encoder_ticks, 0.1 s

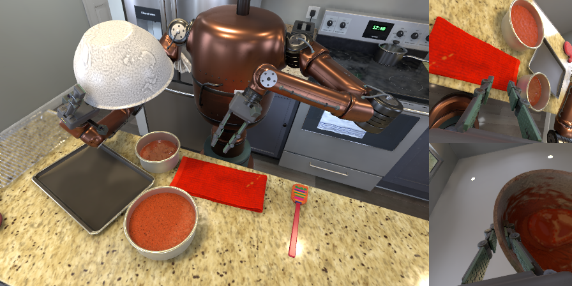R joints 31 32 -8 86 -6 52 79, 642 -248 399, 25 62 75, -94 33 4, 18. L joints 67 59 -50 133 -113 78 93, 447 54 136, 43 -36 -83, 2 -91 41, 37. Torso joints 424. Camera 1029 175 712, -70 -18 -70, -28 96 4
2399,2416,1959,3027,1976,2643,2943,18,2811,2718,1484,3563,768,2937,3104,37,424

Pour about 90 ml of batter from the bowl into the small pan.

2396,2362,2015,3040,1967,2624,2851,0,2810,2718,1485,3564,768,2937,3105,37,424
